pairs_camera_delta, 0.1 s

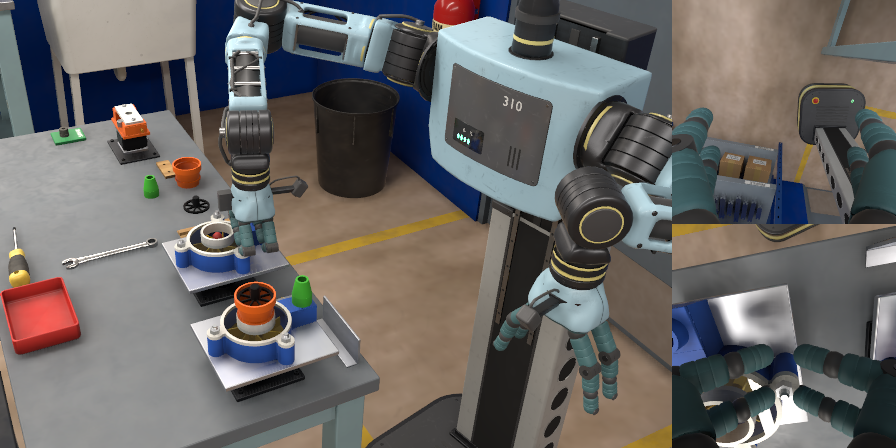R -137 47 1289, -3 84 54, 31 52 -79, 13, tips 19 -15 110, 19 14 109, -19 15 109, -19 -15 109. L 261 168 930, -3 84 54, -64 -43 63, 112, tips 19 66 131, 19 -66 131, -19 -66 131, -19 66 131. Base. Camera 1682, 3 -84 -54

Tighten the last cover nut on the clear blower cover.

R: position x=-6 y=-4 z=+7 rotation rx=+1.1 ry=-28.3 rz=-18.3 grip=-1 index index_x=+0 index_y=-1 index_z=+0 middle middle_x=+0 middle_y=+0 middle_z=+0 ring ring_x=+0 ring_y=+0 ring_z=+0 | L: position x=+0 y=+0 z=+0 | base forward=+0 left=+0 turn_left=+0.0
